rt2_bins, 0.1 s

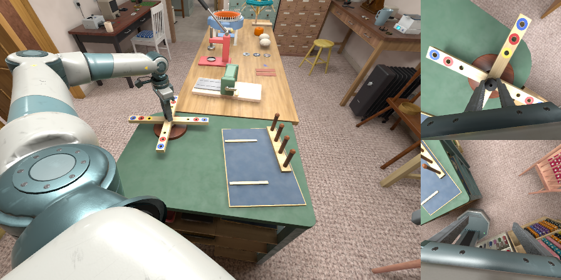R 467 -233 296, 0 0 -100, 0 -100 0, 128. L 480 648 80, 0 0 -100, 26 96 0, 32. Base. Head 41 48. Camera 114 54 647, 50 44 -74, 66 -75 0

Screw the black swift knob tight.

0 128 128 128 128 128 128 0 128 128 128 128 128 86 252 128 128 128 128 128
